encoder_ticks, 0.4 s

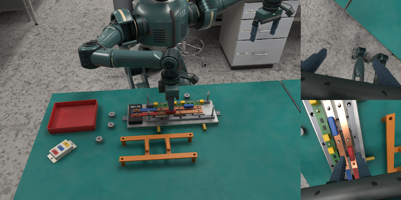R joints 103 40 -94 95 -80 93 -15, 485 -181 87, 0 1 -100, 94 -35 0, 25. L joints 146 69 -120 111 116 -105 45, 360 340 198, 0 -1 -100, 8 -100 1, 110. Torso joints 244. Base. Camera 1143 -520 780, -69 27 -67, 40 92 -4
3215,2506,984,3123,1137,3111,1878,25,3711,2835,682,3308,3368,852,2555,110,244,0,0,2048

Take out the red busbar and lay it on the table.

3210,2508,982,3123,1133,3107,1880,25,3711,2835,682,3308,3368,853,2555,110,244,0,0,2048
